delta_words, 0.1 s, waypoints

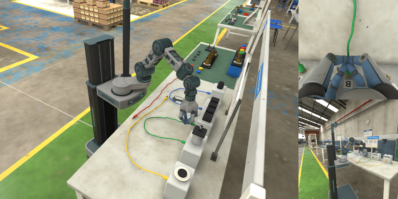R 300 801 865, 8 99 -14, 96 -4 29, 0, tips 0 -12 157, 11 0 157, 0 6 149, -10 0 150. Base. Camera 866, 5 60 80, 100 -8 0

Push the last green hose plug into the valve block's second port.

R left 1 away 1 tipaway 0t500540466i448500442m500465465r538500463 B500500500
